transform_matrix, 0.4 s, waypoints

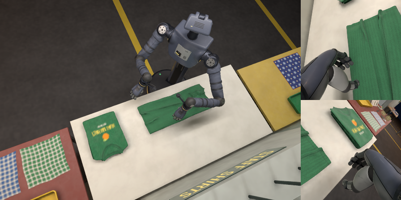R 565 -97 121, -3 0 -100, 99 -16 -3, 44, tips 15 17 124, 21 76 125, 4 76 126, -13 76 122, -28 79 109. L 479 252 123, -29 1 -96, -95 11 29, 44, tips 15 -17 125, 21 -76 125, 4 -76 125, -12 -77 122, -27 -78 110. Base. Camera 1067 207 1584, -34 -13 -93, -59 80 11
right matrix: 0.159 0.987 -0.034 0.565 0.987 -0.159 -0.002 -0.097 -0.007 -0.033 -0.999 0.121; gripper: 0.044; thumb: 0.015 0.017 0.124; index: 0.021 0.076 0.125; middle: 0.004 0.076 0.126; ring: -0.013 0.076 0.122; little: -0.028 0.079 0.109
left matrix: -0.106 -0.952 -0.286 0.479 -0.994 0.108 0.009 0.252 0.022 0.286 -0.958 0.123; gripper: 0.044; thumb: 0.015 -0.017 0.125; index: 0.021 -0.076 0.125; middle: 0.004 -0.076 0.125; ring: -0.012 -0.077 0.122; little: -0.027 -0.078 0.110
base: 0.000 0.000 0.000

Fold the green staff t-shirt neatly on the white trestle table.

right matrix: 0.379 0.925 -0.019 0.603 0.925 -0.379 0.005 -0.051 -0.002 -0.019 -1.000 0.097; thumb: 0.015 0.017 0.125; index: 0.021 0.077 0.126
left matrix: -0.465 -0.880 -0.093 0.629 -0.885 0.463 0.047 0.195 0.002 0.104 -0.995 0.106; index: 0.021 -0.077 0.126; ring: -0.012 -0.077 0.121
